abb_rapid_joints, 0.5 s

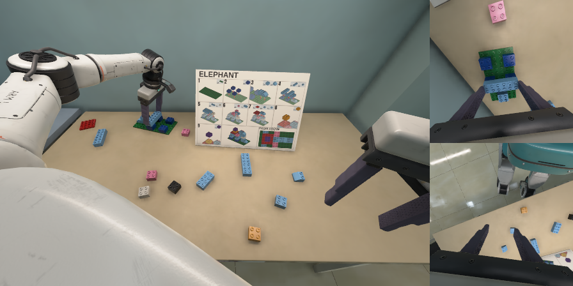R joints 107 37 -82 118 -69 99 -97, 349 -120 234, 0 0 -100, 0 100 0, 70. L joints 93 56 -109 55 -96 82 -76, 513 594 57, -8 29 -95, -97 -23 1, 94. Torso joints 294. Base. Head 30 47. Camera 139 40 503, 60 34 -73, 50 -87 0
T_ROB_R: MoveAbsJ [107.3,36.9,-82.5,117.8,-69.2,98.9,-96.5], vmax, fine, tool0;
T_ROB_R: g_MoveTo 70.1;
T_ROB_L: MoveAbsJ [93.1,55.9,-108.6,55.0,-96.5,82.3,-76.1], vmax, fine, tool0;
T_ROB_L: g_MoveTo 94.3;
Set_torso [294.0];
Set_base [0.0,0.0,0.0];
Set_head [30.0,46.6];

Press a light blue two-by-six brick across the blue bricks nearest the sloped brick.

T_ROB_R: MoveAbsJ [107.2,36.4,-82.7,117.2,-69.3,98.9,-96.6], vmax, fine, tool0;
T_ROB_L: MoveAbsJ [90.1,54.6,-108.5,52.7,-95.9,79.7,-76.5], vmax, fine, tool0;
T_ROB_L: g_MoveTo 84.4;
Set_base [0.1,0.1,0.0];
